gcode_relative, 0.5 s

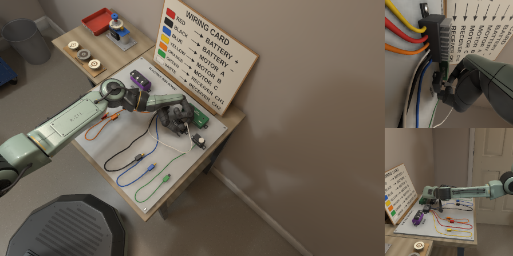R 631 -322 34, -22 -83 -52, 93 -34 15, 0, tips 21 41 129, 25 67 131, 8 54 74, -14 53 67. Base. Camera 315 -431 717, 42 12 -90, 45 -89 9

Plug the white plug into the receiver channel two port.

G91 G1 X-2.0 Y1.1 Z-8.6 A0.0 B0.0 C0.0 S0.0
M100 (thumb) 1.1 10.3 -6.5
M100 (index) 2.1 -8.5 -6.6
M100 (middle) 0.0 -0.2 1.3
M100 (ring) 0.0 -1.0 -0.1
